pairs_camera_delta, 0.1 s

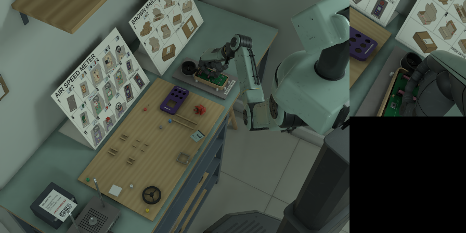R 158 -187 1945, 1 63 78, -81 -45 38, 0, tips 22 46 129, 25 64 131, 8 53 78, -14 51 69. Base. Camera 2288, -1 -59 -81

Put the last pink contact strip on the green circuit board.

position x=+1 y=+2 z=+1 rotation rx=-0.3 ry=+0.8 rz=-0.2 thumb thumb_x=+1 thumb_y=+4 thumb_z=-2 index index_x=+0 index_y=-3 index_z=-2 middle middle_x=+0 middle_y=+0 middle_z=+1 ring ring_x=+0 ring_y=+0 ring_z=+0 | base forward=+0 left=+0 turn_left=+0.0
